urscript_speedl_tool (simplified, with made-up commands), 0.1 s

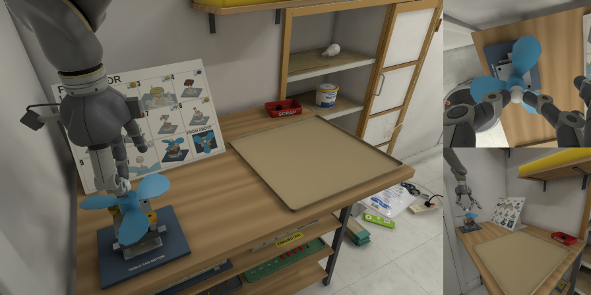R -200 304 378, -1 100 4, -16 -5 99, 17, tips 0 -22 175, 30 94 176, 0 18 177, -30 100 175. Base. Camera 488, -3 55 84, 100 5 0

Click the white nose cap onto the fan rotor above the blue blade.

speedl(in_tool([0.003, -0.004, 0.004, 0.00, 0.00, 0.00]), a=5)
rq_move(251)
set_thumb([0.000, 0.000, 0.000])
set_index([0.000, 0.000, 0.000])
set_middle([0.000, 0.000, 0.000])
set_ring([0.000, 0.000, 0.000])
set_base([0.000, 0.000, 0.00])
